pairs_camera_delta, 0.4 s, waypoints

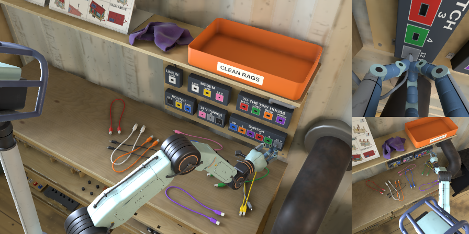R 409 139 1508, 76 -39 52, 24 -58 -78, 0, tips 0 -8 146, 3 3 143, -6 8 146. Base. Camera 1298, 0 -72 -70

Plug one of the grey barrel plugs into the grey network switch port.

position x=+2 y=-3 z=+1 rotation rx=-0.5 ry=-0.4 rz=-0.3 thumb thumb_x=+0 thumb_y=+13 thumb_z=-7 index index_x=-9 index_y=-6 index_z=-7 middle middle_x=+14 middle_y=-12 middle_z=-10
